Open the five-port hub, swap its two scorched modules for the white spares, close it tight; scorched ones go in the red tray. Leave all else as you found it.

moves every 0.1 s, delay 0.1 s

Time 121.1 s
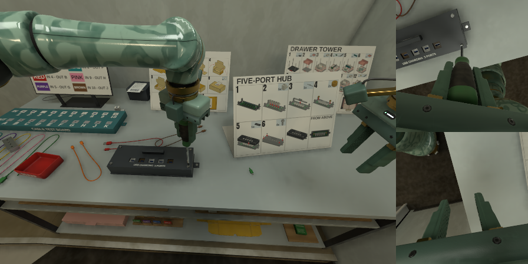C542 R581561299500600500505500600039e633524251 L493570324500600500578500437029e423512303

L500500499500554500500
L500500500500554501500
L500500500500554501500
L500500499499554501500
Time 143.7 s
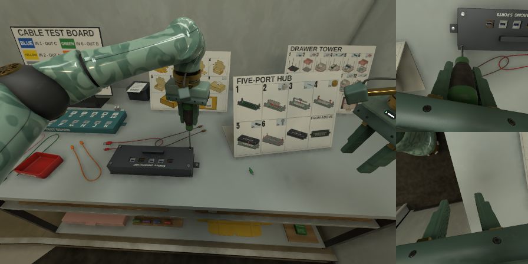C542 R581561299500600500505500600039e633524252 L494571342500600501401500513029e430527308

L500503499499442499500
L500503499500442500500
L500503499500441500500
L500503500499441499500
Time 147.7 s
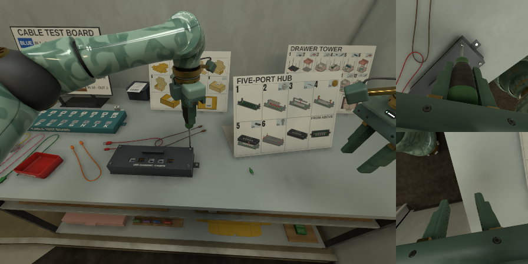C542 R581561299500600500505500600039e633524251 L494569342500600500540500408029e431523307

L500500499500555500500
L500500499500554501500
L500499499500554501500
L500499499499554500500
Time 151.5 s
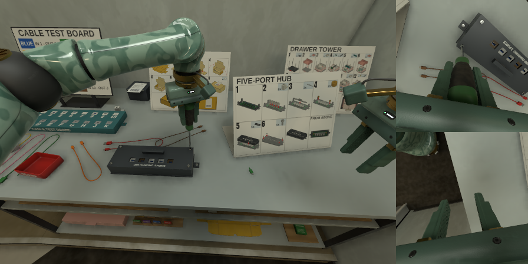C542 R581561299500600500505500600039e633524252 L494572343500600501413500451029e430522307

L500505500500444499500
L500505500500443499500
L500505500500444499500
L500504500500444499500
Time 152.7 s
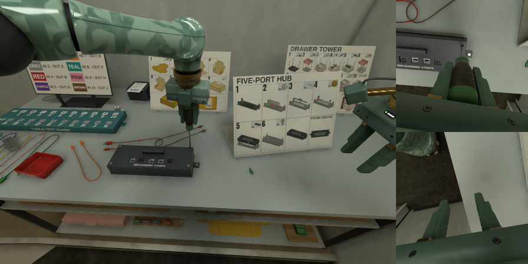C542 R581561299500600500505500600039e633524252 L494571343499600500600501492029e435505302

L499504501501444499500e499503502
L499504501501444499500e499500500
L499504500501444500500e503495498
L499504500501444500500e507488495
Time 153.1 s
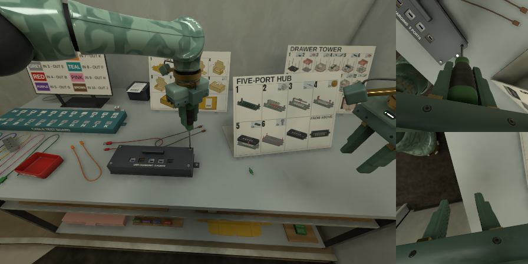C542 R581561299500600500505500600039e633524252 L494571343500600500572500570029e434505302

L499504500501444500500e511484493
L499501500500456500500
L500496500500479500500
L500494500500507501500
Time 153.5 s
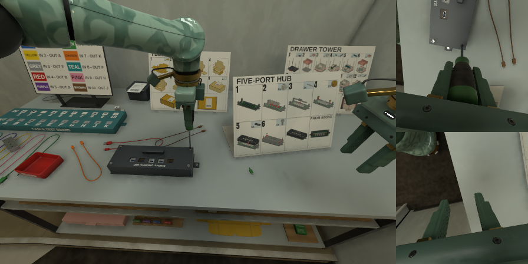C542 R581561299500600500505500600039e633524252 L494571343500600500502500600029e438499299

L500494499500534501500
L499498499500549500500
L499500501499553500500
L500500500499554500500
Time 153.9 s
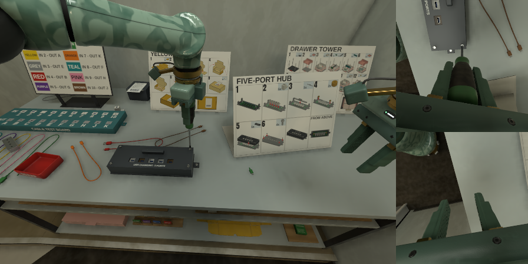C542 R581561299500600500505500600039e633524252 L494570343500600500542500591029e435502301

L500500500500555500500
L500500499500554500500
L500500499499554501500
L500500499499554501500
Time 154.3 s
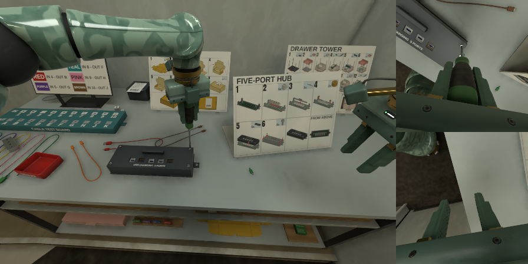C542 R581561299500600500505500600039e633524251 L494570343500600500595500530029e432511304

L500499500500553500500
L500499499500554500500
L500500499500554501500
L501500499499554501500
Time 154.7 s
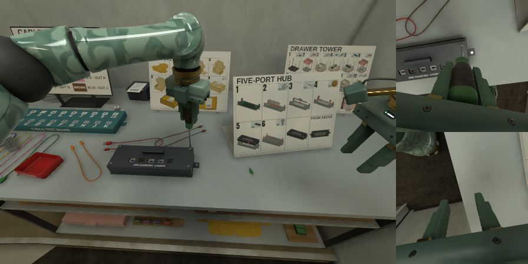C542 R581561299500600500505500600039e633524251 L494570343500600500586500449029e431519306

L501500499499555501500
L500500499500555500500
L499500499500554500500
L499499499499554501500
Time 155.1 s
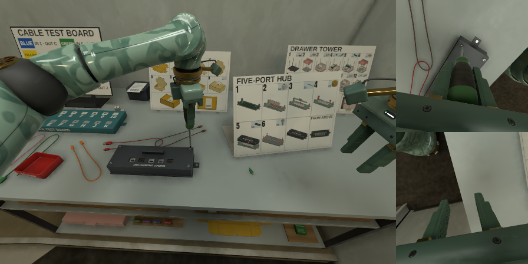C542 R581561299500600500505500600039e633524251 L494570342500600500519500402029e431526308

L500500499499554501500
L500500499500553500500
L500500499500554500500
L500499499500554501500
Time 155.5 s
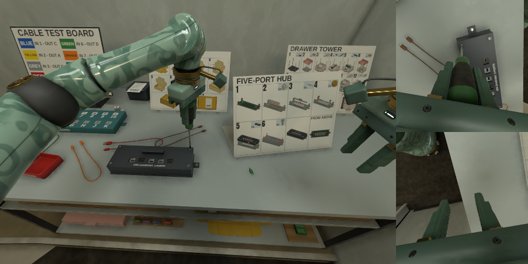C542 R581561299500600500505500600039e633524251 L494570342500600500440500420029e432534308

L500499499500554501500e502508500
L500500500499554500500e500501500
L499500500499554500500e499499500
L499499499500554500500e499499500
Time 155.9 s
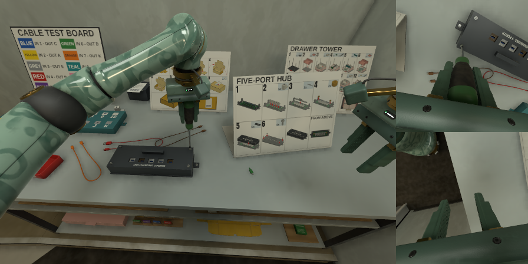C542 R581561299500600500505500600039e633524251 L494570342500600500400500491029e433537309

L500499499500554500500e500500500
L500499499499554501500e501501500
L500500500499554501500e501499500
L500499500500554500500e499500500
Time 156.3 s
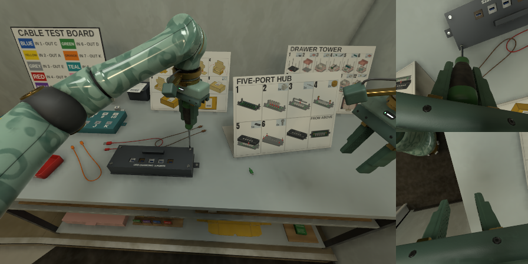C542 R581561299500600500505500600039e633524252 L494570342500600500426500568029e433538309

L499499500500554500500e500502500
L499500499499541500500
L500499499499520500500
hold
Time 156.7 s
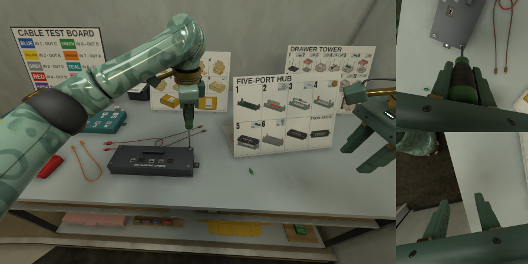C542 R581561299500600500505500600039e633524251 L493570343500600500493500600029e433539309

L500499500
hold
L500500500
L500502499
L500504499
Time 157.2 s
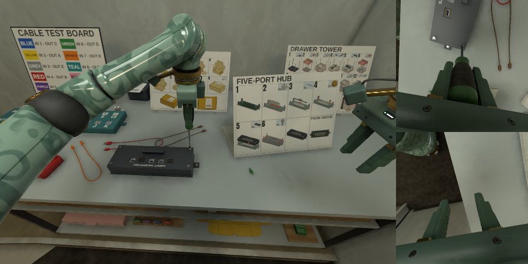C542 R581561299500600500505500600039e633524251 L494570343500600500497500600029e434539309

L500506500
L500506499500488500500
L499505499501465501500
L499505500500450500500
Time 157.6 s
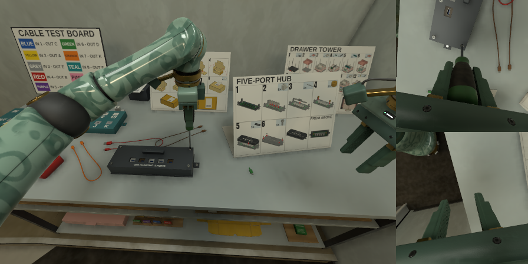C542 R581561299500600500505500600039e633524252 L494571343500600500490500599029e433540309

L499505500499446500500
L500505500500444500500
L500505499500444500500
L499505499500445500500
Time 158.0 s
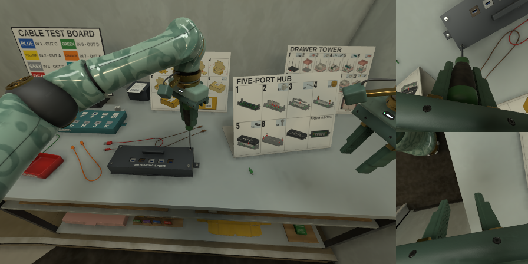C542 R581561299500600500505500600039e633524252 L494571343501600501422500562029e431532309

L500505500499445500500
L500505500499444500500
L500505499500445500500
L500505499500445500500
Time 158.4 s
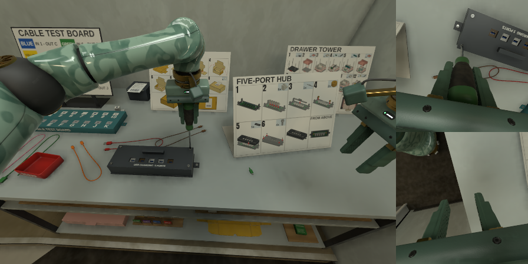C542 R581561299500600500505500600039e633524252 L494571343500600501401500483029e430524307

L500505499499444500500
L501505499499444500500
L501505499500444500500
L500505499500445499500
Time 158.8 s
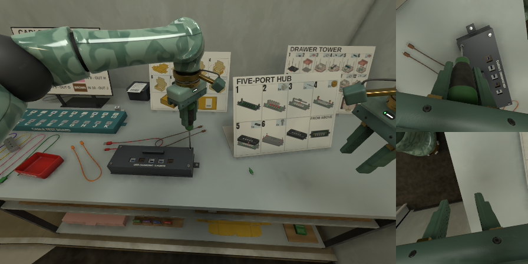C542 R581561299500600500505500600039e633524252 L494571343500600501447500415029e431516306

L500504500500445499500e506481494
L501504500500444499500
L501504500500445499500
L501504500500445499500e503493497
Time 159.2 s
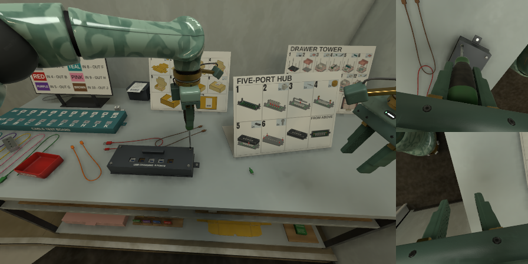C542 R581561299500600500505500600039e633524252 L494571343499600500529501404029e434507303

L500504500500444499500e502500501
L500504500501444499500e500501501
L500504500501445499500e500501501
L500504501501444499500e500500500
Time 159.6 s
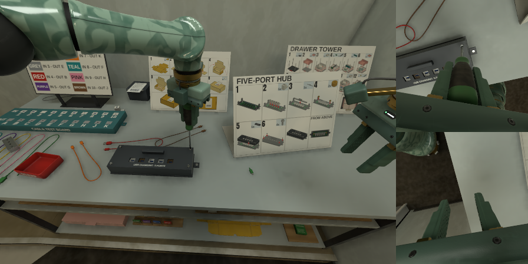C542 R581561299500600500505500600039e633524252 L494571343499600500590501457029e435505302

L500504501501444499500e499502501
L500504501501445499500e498501500
L499504501501445499500e498502501
L499504500501445499500e502496499
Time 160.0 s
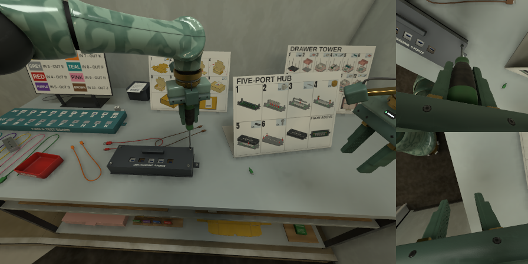C542 R581561299500600500505500600039e633524252 L494571343499600500592501539029e435505302

L499504500501445500500e506489495
L500504500501444500500e511486494
L500504500500445500500e511485492
L500501500500457500500
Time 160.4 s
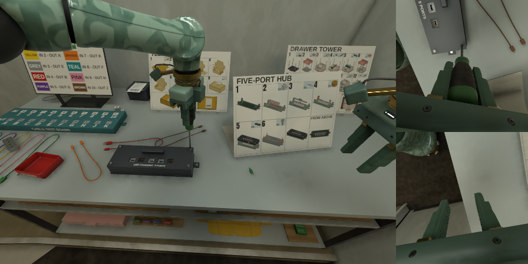C542 R581561299500600500505500600039e633524252 L494571343500600500532500595029e437501300

L500496500500479500500
L500493500500507500500
L499495499500535500500
L499498499500550500500
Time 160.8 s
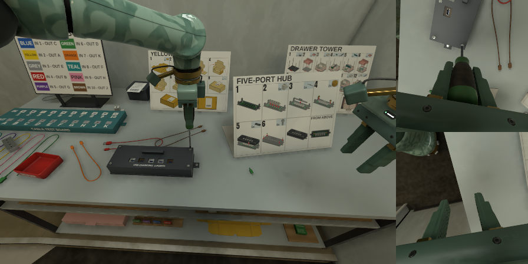C542 R581561299500600500505500600039e633524251 L494570343500600500502500600029e439497298

L500500500500554500500
L500500500500556500500
L500500499499556501500
L500500499499555501500
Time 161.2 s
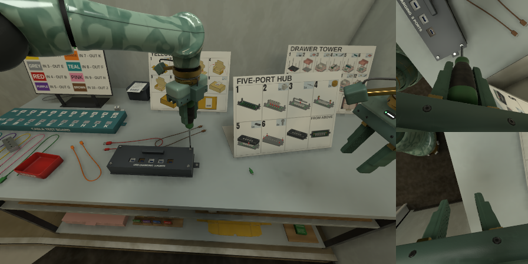C542 R581561299500600500505500600039e633524251 L494570343500600500574500567029e434505301

L500500500500555500500
L500500500500555500500
L500500499499555501500
L500499499499555501500
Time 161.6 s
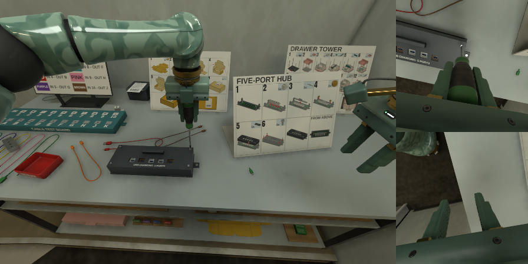C542 R581561299500600500505500600039e633524251 L494570343500600500599500488029e431513305

L500499499500555500500
L500500499500556500500
L500500499499555500500
L500500499499556501500
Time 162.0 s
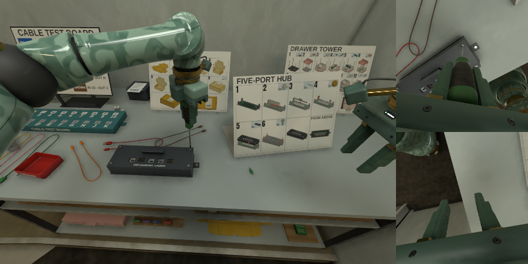C542 R581561299500600500505500600039e633524251 L494569343500600500556500417029e431521307

L500500499500556501500
L500500499500555500500
L500500499500555500500e502513502
L500500499500555501500
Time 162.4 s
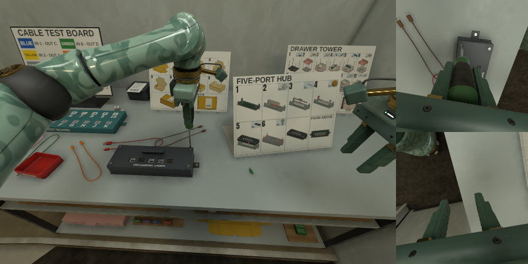C542 R581561299500600500505500600039e633524251 L494570342500600500474500403029e431529308

L500499499500556501500
L500499499499555500500
L500500499499555500500
L500500500500543501500e503508500
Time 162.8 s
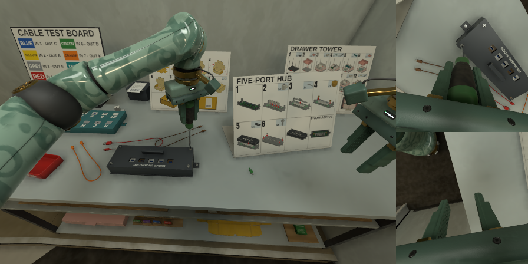C542 R581561299500600500505500600039e633524251 L494570342500600500410500456029e433535309

L500499500500520501500
hold
hold
L499500499
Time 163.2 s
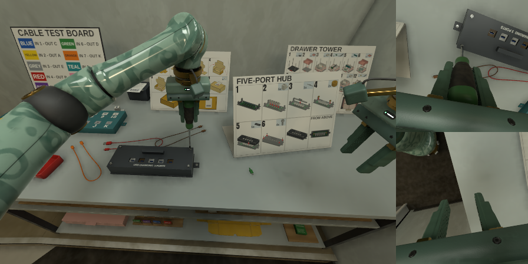C542 R581561299500600500505500600039e633524251 L494570342499600500400499494029e434537309

hold
hold
hold
L500500500
hold
